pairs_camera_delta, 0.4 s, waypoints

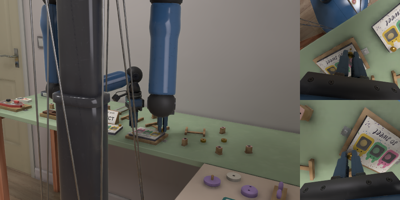R 55 131 1385, -3 97 25, -98 2 -20, 13. L -76 108 1360, -3 97 25, -37 -24 90, 13. Base. Camera 516, 3 -97 -25

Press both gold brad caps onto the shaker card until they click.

R: position x=+0 y=+12 z=+3 rotation rx=+0.1 ry=+0.0 rz=+0.0 grip=-13 | L: position x=+0 y=+0 z=+0 grip=-13 | base forward=+0 left=+0 turn_left=+0.0
